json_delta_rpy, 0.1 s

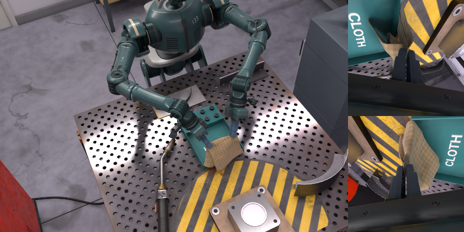R 660 -139 985, 44 37 -82, -88 -1 -48, 4. L 658 -29 987, 45 -38 -81, 88 1 48, 4. Base. Camera 1464 -525 2322, -59 19 -79, 40 92 -8

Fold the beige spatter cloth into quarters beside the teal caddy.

{"right": {"position": {"x": -15.9, "y": -0.2, "z": -6.0}, "rotation": {"roll": 0.1, "pitch": 1.9, "yaw": 0.0}, "grip": 0.06}, "left": {"position": {"x": -16.7, "y": 0.0, "z": -5.9}, "rotation": {"roll": 0.0, "pitch": 1.3, "yaw": 0.1}, "grip": 0.05}}
